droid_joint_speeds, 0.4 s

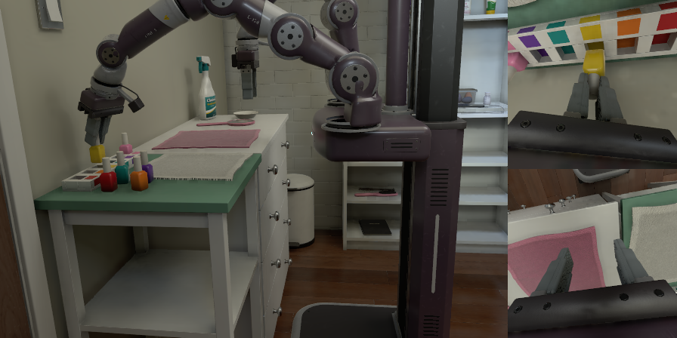R joints -16 7 -6 129 0 50 16, 339 -109 962, 0 0 -100, 0 100 0, 60. L joints 6 55 -11 75 18 39 -39, 669 205 895, 40 -16 -90, 36 93 0, 16. Torso joints 596. Base. Camera 106 1227 1086, 16 -95 -25, -99 -16 -4

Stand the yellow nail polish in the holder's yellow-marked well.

[0.00, 0.00, 0.00, 0.00, 0.00, 0.00, 0.00, 0.36, -0.01, 0.02, 0.05, 0.05, 0.05, -0.12, -0.06, 0.90, 0.000, 0.000, 0.000, 0.000]
